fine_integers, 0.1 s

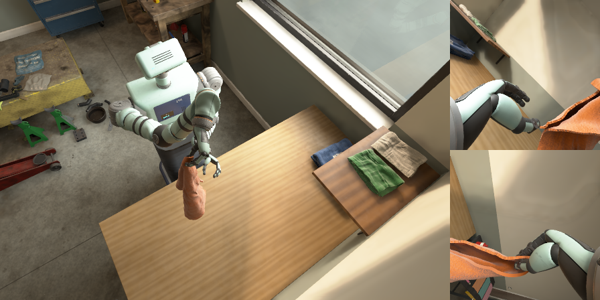R 533 -94 657, 11 -78 -61, 98 0 18, 0, tips 12 30 106, 19 40 105, 4 41 106. L 447 11 275, 74 -67 4, -67 -74 0, 36, tips 13 -15 104, 18 -64 106, 3 -64 105. Base. Camera 864 -174 1342, -41 26 -88, 49 87 3
53266,-9424,65650,17056,15629,-6401,0,1246,3001,10576,1874,4012,10489,434,4059,10576,44690,1089,27506,17504,-6716,18249,3597,1268,-1507,10437,1793,-6371,10558,339,-6355,10501,0,0,0

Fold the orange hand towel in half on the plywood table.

53261,-9462,65657,17041,15625,-6405,8,1544,5649,9476,1523,2509,9752,436,3266,10150,44547,466,27438,17472,-6623,18348,3567,1271,-1536,10442,1790,-6392,10561,338,-6318,10455,1,5,4
